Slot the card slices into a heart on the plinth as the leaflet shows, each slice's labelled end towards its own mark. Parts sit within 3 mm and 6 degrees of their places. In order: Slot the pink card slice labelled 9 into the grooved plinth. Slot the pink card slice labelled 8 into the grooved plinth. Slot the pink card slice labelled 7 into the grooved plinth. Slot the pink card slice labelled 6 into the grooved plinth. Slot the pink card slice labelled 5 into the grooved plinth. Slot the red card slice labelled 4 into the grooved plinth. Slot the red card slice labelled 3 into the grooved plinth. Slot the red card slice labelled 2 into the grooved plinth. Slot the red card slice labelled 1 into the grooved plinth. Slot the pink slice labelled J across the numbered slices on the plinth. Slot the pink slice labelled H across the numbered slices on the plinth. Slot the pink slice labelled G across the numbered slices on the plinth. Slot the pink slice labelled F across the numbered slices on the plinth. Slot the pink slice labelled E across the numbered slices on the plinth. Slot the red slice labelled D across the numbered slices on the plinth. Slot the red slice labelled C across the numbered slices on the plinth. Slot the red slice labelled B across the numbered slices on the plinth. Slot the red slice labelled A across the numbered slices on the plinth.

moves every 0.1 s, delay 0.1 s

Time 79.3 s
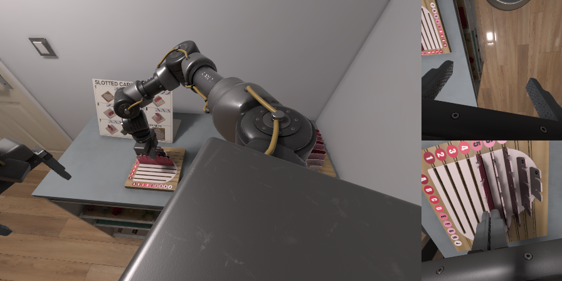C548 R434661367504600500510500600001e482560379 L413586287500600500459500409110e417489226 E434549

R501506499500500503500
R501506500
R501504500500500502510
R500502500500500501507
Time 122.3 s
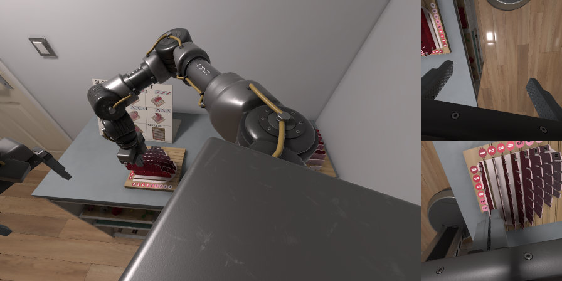C548 R431645347500600500509500600001e477552377 L413586287500600500458500409110e417489226 E434549

R500518501500500498500
R501529501500500497500
R501534500500500497500
R500531500
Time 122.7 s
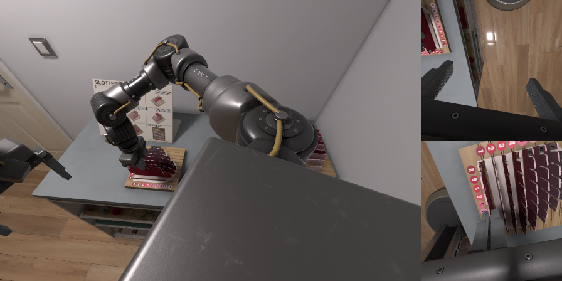C548 R431653348503600500509500600001e475556376 L413586287500600500459500409110e417489226 E434549

R500524500
R500512500
hold
hold
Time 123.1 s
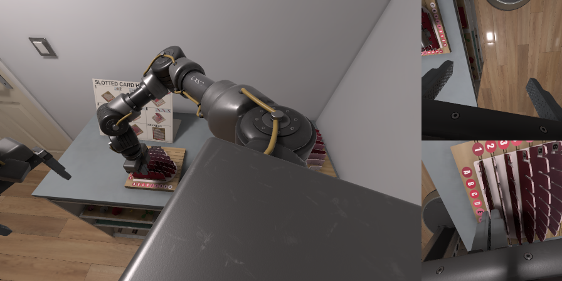C548 R431662348505600500509500600001e473562374 L413586287500600500459500409110e417489226 E434549

hold
hold
R500501500
R500503500
R500505499
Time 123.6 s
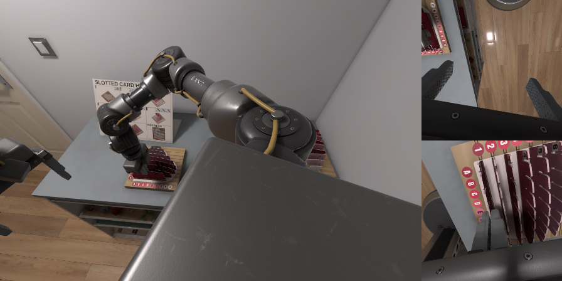C548 R431662348504600500509500600001e473562374 L413586287500600500459500409110e417489226 E434549

R500505499
R499504500
R498503500
R498503500
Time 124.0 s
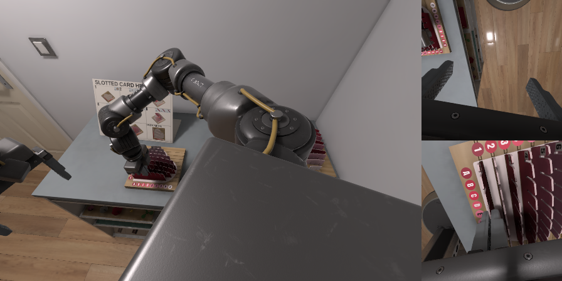C548 R430663348504600500509500600001e473563374 L413586287500600500459500409110e417489226 E434549

R499504500500501501500
R500505500500501502500
R501505500500500503500
R501505500500500503510
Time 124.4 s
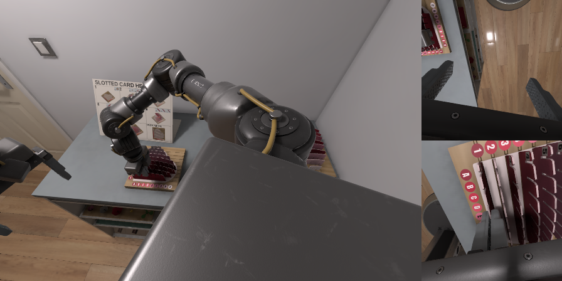C548 R430665348503600500509500600001e473564374 L413586287500600500458500409110e417489226 E434549

R501504500500500502507
hold
R500501499
R500500499
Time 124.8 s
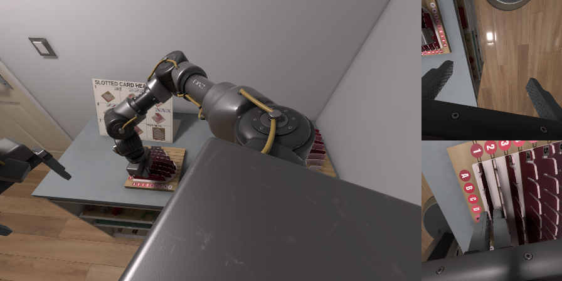C548 R431666348500600500509500600007e475565374 L413586287500600500459500409110e417489226 E434549

hold
hold
R500489500
R502477500
R512465501e512475510
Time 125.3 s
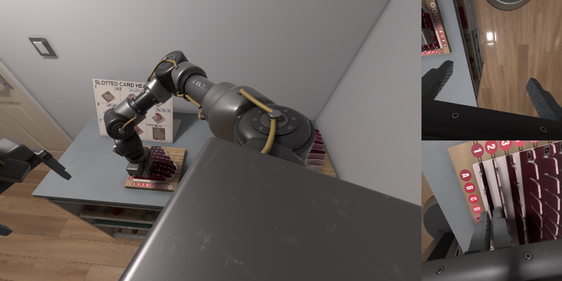C548 R431666348501600500509500600007e475565374 L413586287500600500459500409110e417489226 E434549

R527464502501500500517
R548473505
R564486506500500500500
R572496507
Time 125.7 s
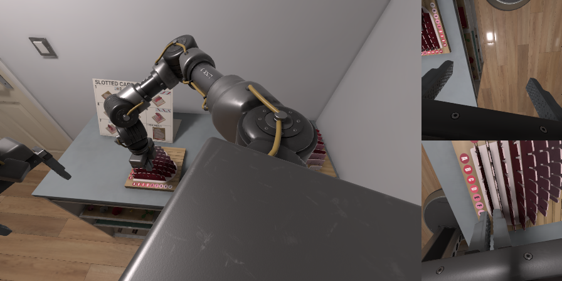C548 R440653349500600501509499600010e484556380 L413586287500600500459500409110e417489226 E434549

R574499507
R573501506
R571500505e568499508
R571500505e573498503
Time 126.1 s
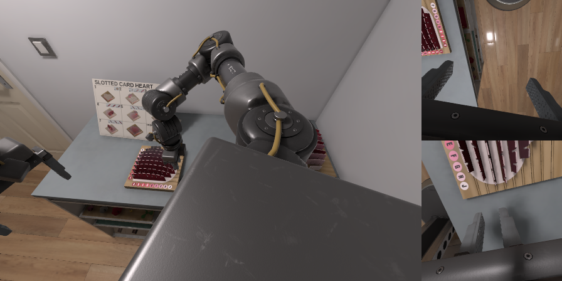C549 R468652351500600500509500600024e509556387 L413586287500600500458500409110e417489226 E434549

R571499505
R573500506
R573500506
R572500506
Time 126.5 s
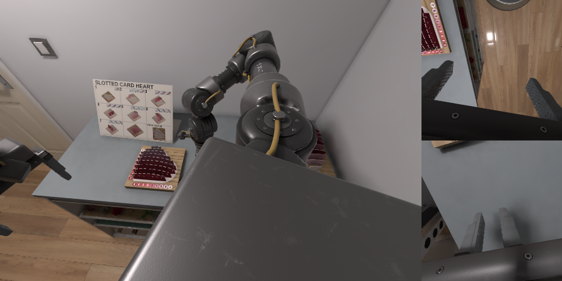C548 R497652354500600500509500600024e540556386 L413586287500600500458500409110e417490226 E434549

R573500506e592492458
R572500506e591492447
R572500505e584492437
R571500505e574490432
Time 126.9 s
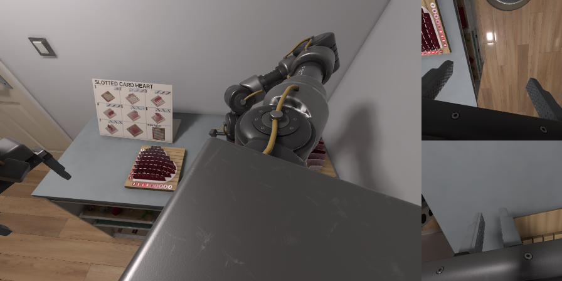C549 R525652356500600500509500600024e576553371 L413586287500600500459500409110e417489226 E434549

R572500506e562488430
R572499506e550487432
R571499506e538488437
R571500506e529488443
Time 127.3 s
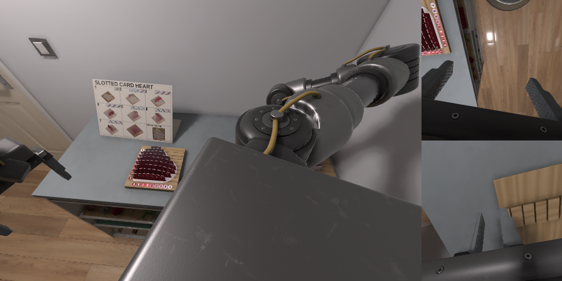C548 R553652359500600500509500600024e602549344 L413586287500600500459500409110e416489226 E434549

R572500506500499500500e516477460
R572500505e504463480
R572500506e496461495
R569499507e492465504
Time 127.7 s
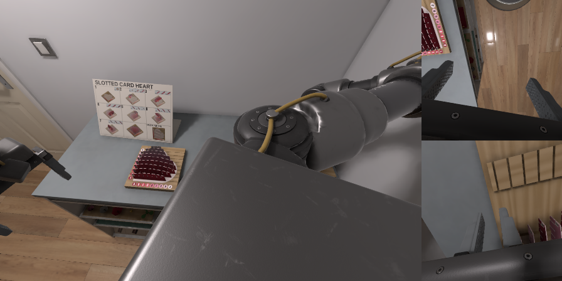C548 R581652361500600500509500600024e609539327 L413586287500600500458500409110e416489226 E434549

R564499506e492475507
R552499505
R537499503
R520500502
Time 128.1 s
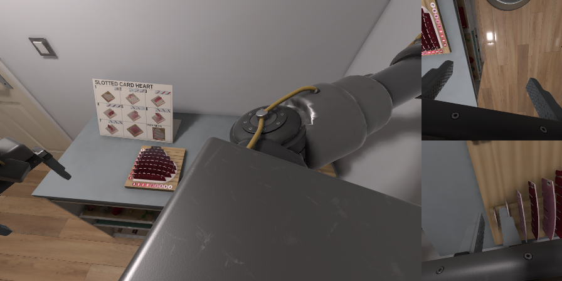C548 R607652363500600500508500600024e607529329 L413586287500600500459500409110e417489226 E434549

R508499500
hold
hold
hold
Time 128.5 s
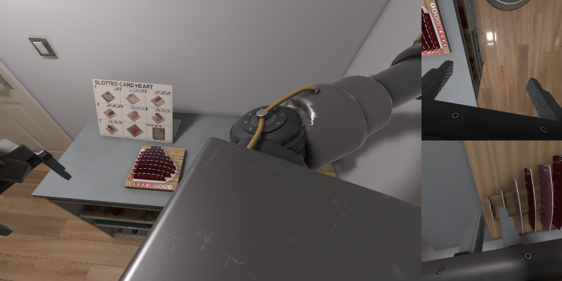C548 R612652364500600500508500600024e607530328 L413586287500600500459500409110e417489226 E434549

R507504498
R515508496
R522517494
R524525494
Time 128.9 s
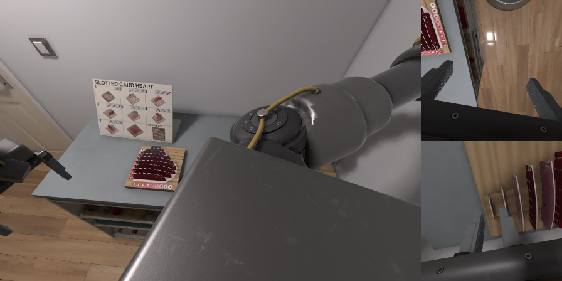C548 R614653363500600500508500600024e608531328 L413586287500600500458500409110e417489226 E434549

R518533495
R510535498
R503531499
R501522500
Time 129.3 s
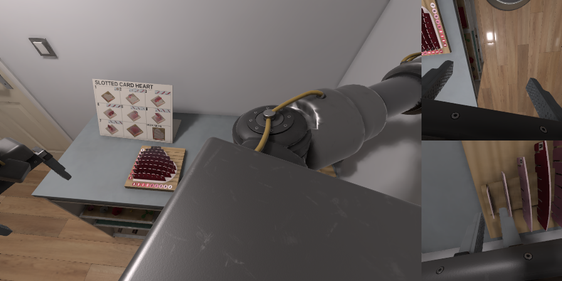C548 R621665361500600500508500600024e609542329 L413586287500600500458500409110e417489226 E434549

R500511499
hold
hold
R500499500500500500476
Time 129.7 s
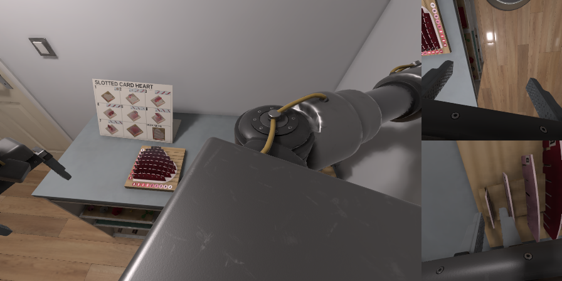C548 R622671361500600500508500600024e609547329 L413586287500600500459500409110e417489226 E434549

hold
hold
hold
hold
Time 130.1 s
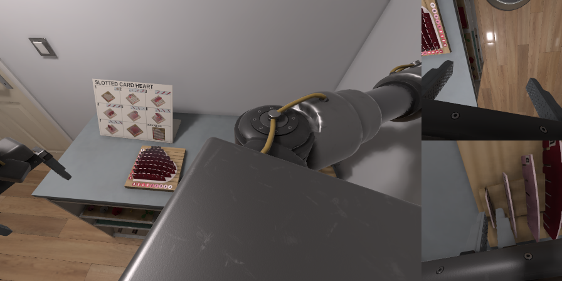C548 R622671361500600500508500600007e609547329 L413586287500600500459500409110e417489226 E434549

hold
hold
hold
R500498500e501500497
R500495499
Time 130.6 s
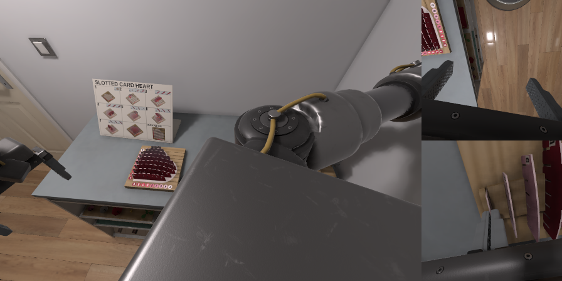C548 R622671361500600500508500600002e609547329 L413586287500600500458500409110e417489226 E434549

R500491499
R500488499
R500481500
R498473500
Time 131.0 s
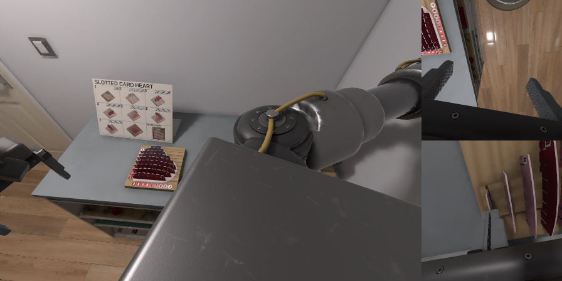C548 R622666361500600500508500600002e610544328 L413586287500600500459500409110e417489226 E434549

R494461500500499500500
R485454499500497500500e495458494
R465462499500493500500e489458504
R443479499500489500500e484468517
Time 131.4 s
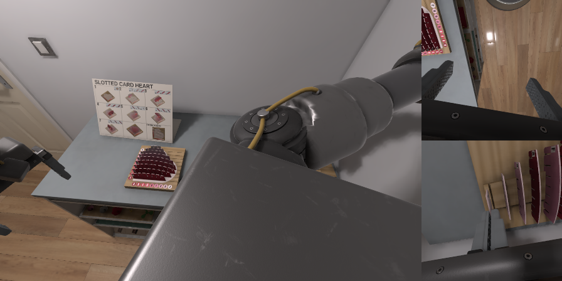C548 R618652361500600500506500600002e608532327 L413586287500600500458500409110e417489226 E434549

R428494500500485500500e483481525
R426499500500483500500e485492525
R426501500500481501500e485499528
R427500499499480501500e483503532
